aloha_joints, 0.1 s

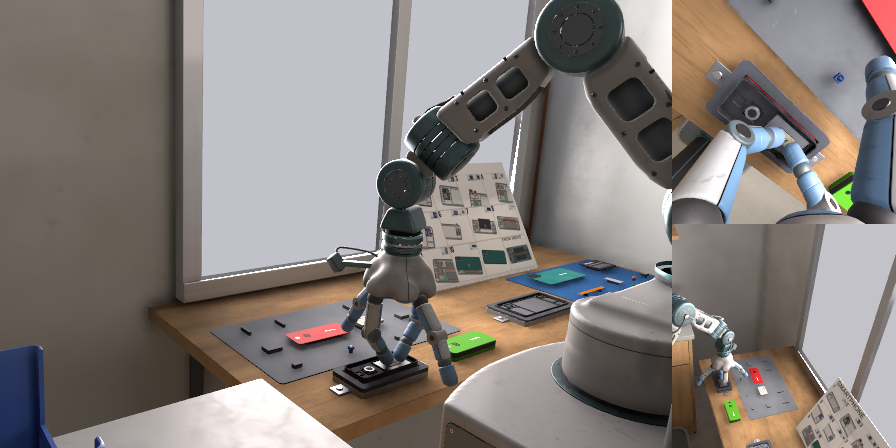R joints 89 -113 33 108 0 38 115, 408 -8 792, 0 0 -100, -2 -100 0, 6, tips 0 -12 157, 112 0 148, 0 12 158, -111 0 148. Torso joints 545. Camera -175 596 1162, 76 -62 -21, -62 -78 5
[1.549, -1.979, 0.584, 1.891, 0.001, 0.671, 2.016, 0.04, 0.000, -0.012, 0.157, 0.112, 0.000, 0.148, 0.000, 0.012, 0.158, -0.111, 0.000, 0.148, 0.545]

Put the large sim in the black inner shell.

[1.549, -1.979, 0.586, 1.891, 0.001, 0.668, 2.015, 0.00, 0.000, -0.010, 0.156, 0.113, 0.000, 0.147, 0.000, 0.008, 0.155, -0.113, 0.000, 0.147, 0.545]
